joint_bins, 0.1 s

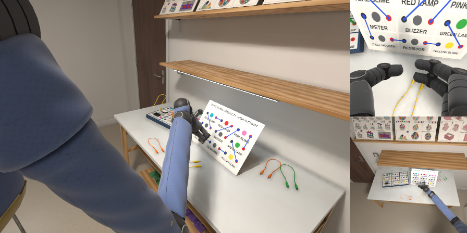R joints 5 23 16 104 -4 -90 140, 717 -677 150, 32 -45 -84, -86 -51 -6, 21, tips 0 -23 159, 15 21 160, -15 21 160. Torso joints 892. Base. Camera -160 -462 691, 90 -8 -42, -8 -100 1

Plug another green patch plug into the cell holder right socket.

127 126 133 130 126 126 123 35 128 128 128 128 128 128 128 128 128 128 128 128 128
